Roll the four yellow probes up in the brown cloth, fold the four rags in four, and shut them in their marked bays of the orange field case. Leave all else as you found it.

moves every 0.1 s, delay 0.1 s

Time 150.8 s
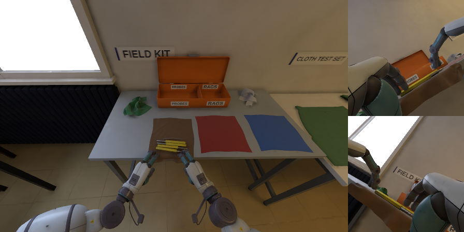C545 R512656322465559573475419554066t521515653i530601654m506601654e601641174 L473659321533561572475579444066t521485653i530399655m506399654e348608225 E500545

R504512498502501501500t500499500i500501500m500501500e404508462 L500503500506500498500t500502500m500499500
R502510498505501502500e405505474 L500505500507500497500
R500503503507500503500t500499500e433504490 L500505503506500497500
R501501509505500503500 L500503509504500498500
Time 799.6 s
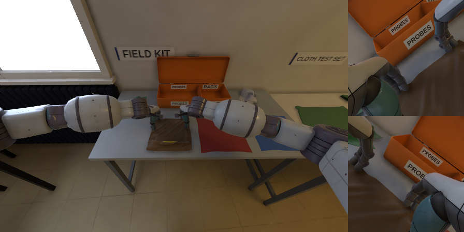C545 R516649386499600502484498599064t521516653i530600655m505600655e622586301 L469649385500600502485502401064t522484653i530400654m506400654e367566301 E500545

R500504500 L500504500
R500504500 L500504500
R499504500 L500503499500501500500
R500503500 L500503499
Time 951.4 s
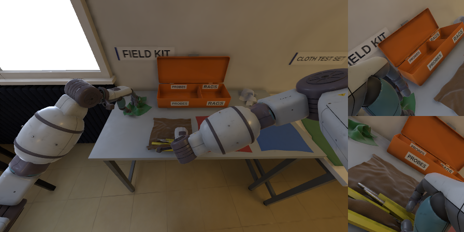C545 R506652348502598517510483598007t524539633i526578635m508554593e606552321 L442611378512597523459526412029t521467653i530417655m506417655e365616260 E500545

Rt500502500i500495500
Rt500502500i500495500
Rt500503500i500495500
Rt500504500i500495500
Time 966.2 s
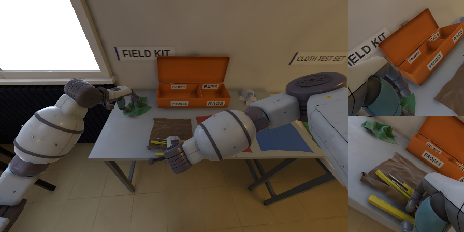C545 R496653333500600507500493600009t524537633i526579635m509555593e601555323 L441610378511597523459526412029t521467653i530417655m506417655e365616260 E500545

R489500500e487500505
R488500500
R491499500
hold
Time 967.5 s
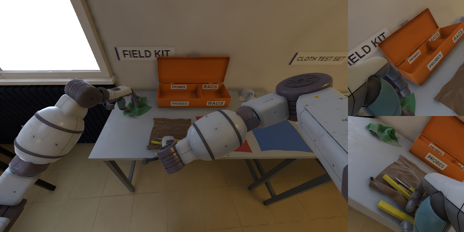C545 R491654333500600507500493600009t524537633i526579635m509555593e595557325 L442611378512597523459526412029t521467653i530417655m506417655e365616260 E500545

R500503500
R500503500
R500503500
R500503500
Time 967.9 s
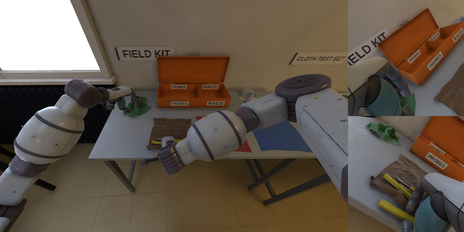C545 R491655333500600507500493600009t524537633i526579635m509555593e595558325 L442611378512597523459526412029t521467653i530417655m506417655e365616260 E500545

R500503500
R500503500
R500500500
Rt501500500
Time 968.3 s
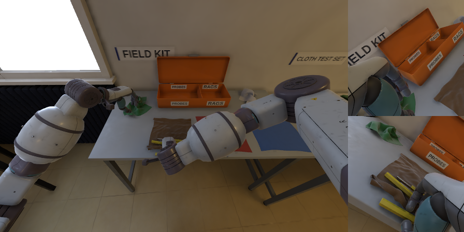C545 R491656333500600507500493600009t524538633i526579635m509555593e595558325 L442611378512597523459526412029t521467653i530417655m506417655e365616260 E500545

hold
hold
hold
hold
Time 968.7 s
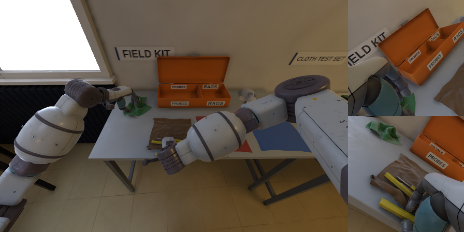C545 R491656333500600507500493600009t525537633i526579635m509555593e595558325 L442611378512597523459526412029t521467653i530417655m506417655e365616260 E500545

Rt499503500i500498500
Rt499505500i500495500
Rt500504500
Rt500503500i500495500
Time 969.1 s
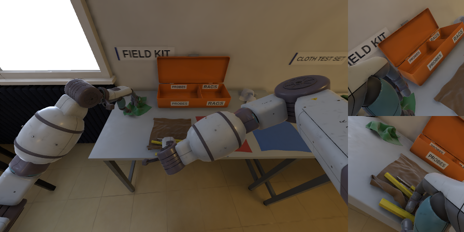C545 R491656333500600507500493600003t524541633i527575635m509555593e595558325 L442611378512597523459526412029t521467653i530417655m506417655e365616260 E500545

Rt500498500i500499500
Rt500501499i500498499m500500499
Rt501503498i501496498m500499496
hold
Rm500500496
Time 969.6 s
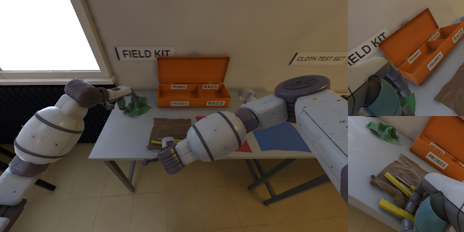C545 R491656333500600507500493600002t524541632i527573635m509554590e595558325 L442611378512597523459526412029t521467653i530417655m506417655e365616260 E500545

R500501500t500503499m500500496
Rm500500496
Rm500500497
hold
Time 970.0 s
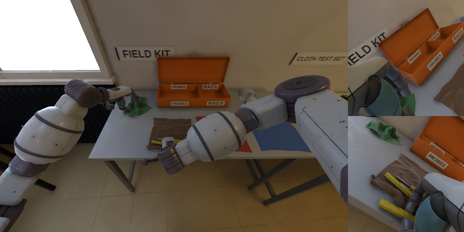C545 R491656333500600507500493600002t524541632i527573635m509554585e595558325 L442611378512597523459526412029t521467653i530417655m506417655e365616260 E500545

R500500500
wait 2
R499500500
R497499500
R495498500
R493497501
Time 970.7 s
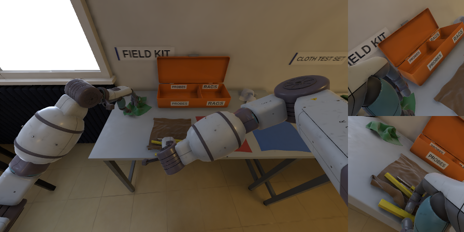C545 R490655333500600507500493600001t524542632i527573635m509554584e594558325 L441611378511597523459526412029t521467653i530417655m506417655e365616260 E500545

R491496501
R490496500t500503499i500497499
R489497500
R489498500t501504499i501496499m500501499e487498505
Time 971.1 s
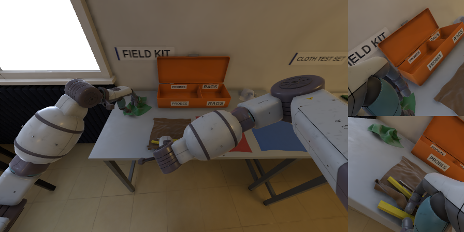C545 R487654333500600507500493600000t524542632i527572635m509554584e592559326 L442611378511597523459526412029t521467653i530417655m506417655e365616260 E500545

R490496501t501505499i501495498m500501498e489496504
R491493502t501506498m500501497
R494491503t501506498i501494497m500500497
R496491503t501507498i501493497m500500497
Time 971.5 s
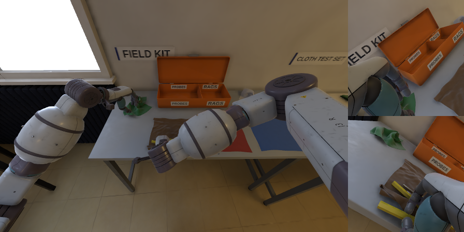C545 R483653333500600507500493600000t524543633i527572635m509555582e588558328 L442611379512597523459526412029t521467653i530417655m506417655e365616260 E500545

R498491503
R498492503
R498494502
R498496502
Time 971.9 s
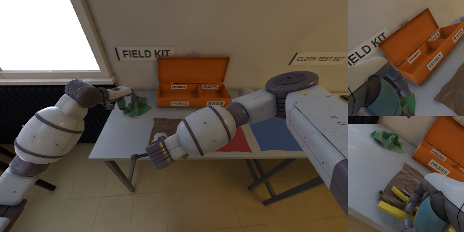C545 R482649335500600507500493600000t524543633i527572636m509555579e588556328 L442611378512597523459526412029t521467653i530417655m506417655e365617260 E500545

R499498501
hold
hold
R501498501
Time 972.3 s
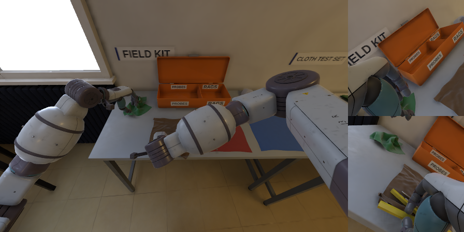C545 R481648335500600507500493600000t524544633i527572636m509555579e588556328 L442611378512597523459526412029t521467653i530417655m506417655e365617260 E500545

R502497503
R503494505t500505498i501494497m500501499
R503493508499501500500e503491500
R505492511498502500500e505489500
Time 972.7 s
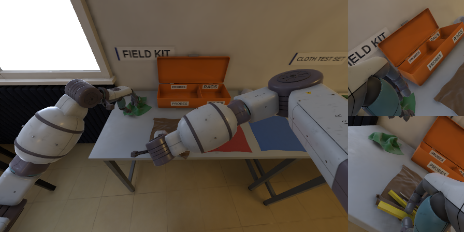C545 R482646336500600507500493600000t524543633i527572636m509556579e589555328 L442611378512597523459526412029t521467653i530417655m506417655e365617260 E500545

R506493514498502500500i501495497e507490499
R508496515497502500500t500504498
R508497517497502500500
R508498517497502500500
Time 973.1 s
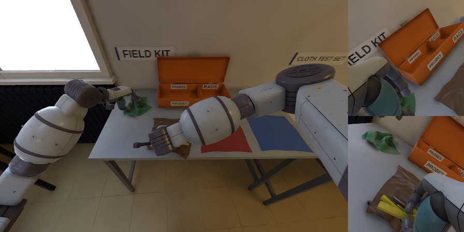C545 R485644342500600503503497600000t524543633i527572636m509556579e592551328 L442611378512597523459526412029t521467653i530417655m506417655e365616260 E500545

R507498517497502500500
R508499517497502500500e508494497
R508500517497502500500e507494498
R507500517497502501500e506495498
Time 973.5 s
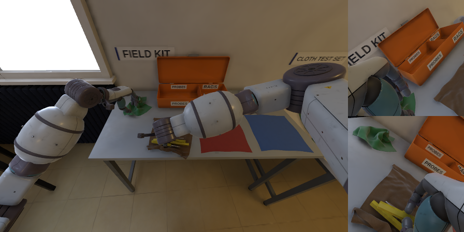C545 R488644349500600499506501600000t524543633i527572636m509556579e595549326 L442611378512597523459526412029t521467653i530417655m506417655e365617260 E500545

R507503516497502501500
R507503517497502500500
R507506516497502500500
R505506514497501500500
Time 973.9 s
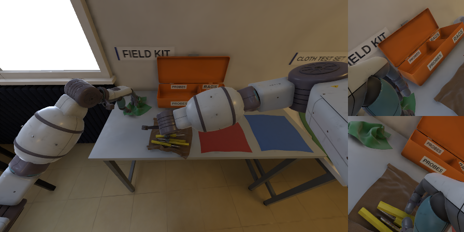C545 R491645355500600494509506599000t524543633i527572636m509556579e597548325 L442610378511597523459526412029t521467653i530417655m506417655e365616260 E500545

R504506511498501501500
R502505508498501501500
R502504505
hold
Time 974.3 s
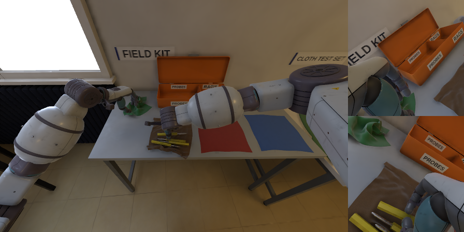C545 R492647359499600490510510599000t524543633i527572636m509556579e599550325 L442611378511597523459526412029t521467653i530417655m506417655e365616260 E500545

hold
R500500500
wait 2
R500501500
R500501500499501500500
R499502500498503500500
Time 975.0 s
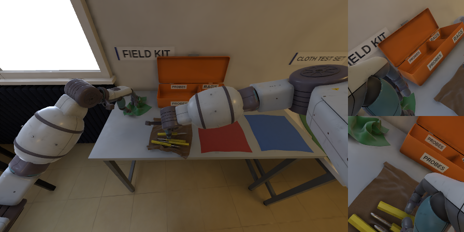C545 R492647360499600490510510599000t524543633i527572636m509556579e599550325 L442611378512597523459526412029t521467653i530417655m506417655e365616260 E500545

R499503500497504500500e495500502
R499505499497505500500
R499504499497505500500
R499504499497505500500
